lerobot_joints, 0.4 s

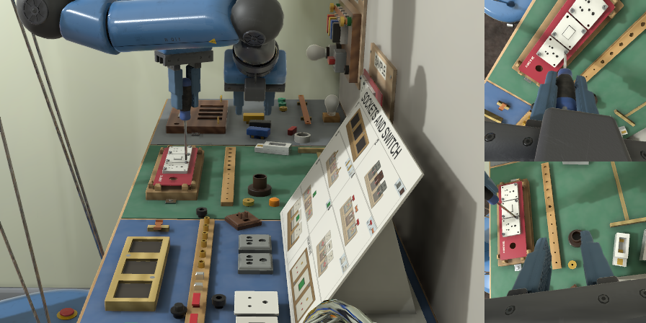R joints 14 14 82 42 -104 84, 510 -175 180, 0 67 -75, 100 0 -1, 37. L joints -41 8 95 0 -103 160, 385 -51 153, 0 0 -100, 88 48 0, 22. Torso joints 720. Base. Camera 487 -1382 510, 0 94 -34, 100 0 1
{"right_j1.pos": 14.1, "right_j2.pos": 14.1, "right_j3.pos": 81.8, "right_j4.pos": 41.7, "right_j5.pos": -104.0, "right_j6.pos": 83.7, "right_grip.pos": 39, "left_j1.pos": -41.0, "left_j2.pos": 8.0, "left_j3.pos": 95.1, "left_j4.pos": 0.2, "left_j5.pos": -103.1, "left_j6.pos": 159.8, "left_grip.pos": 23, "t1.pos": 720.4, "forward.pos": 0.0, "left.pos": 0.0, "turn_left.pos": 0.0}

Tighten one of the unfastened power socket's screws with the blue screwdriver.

{"right_j1.pos": 14.1, "right_j2.pos": 14.0, "right_j3.pos": 81.8, "right_j4.pos": 41.7, "right_j5.pos": -104.0, "right_j6.pos": 83.7, "right_grip.pos": 39, "left_j1.pos": -41.0, "left_j2.pos": 7.7, "left_j3.pos": 94.5, "left_j4.pos": 0.2, "left_j5.pos": -102.2, "left_j6.pos": 158.3, "left_grip.pos": 0, "t1.pos": 720.4, "forward.pos": 0.0, "left.pos": 0.1, "turn_left.pos": 0.0}
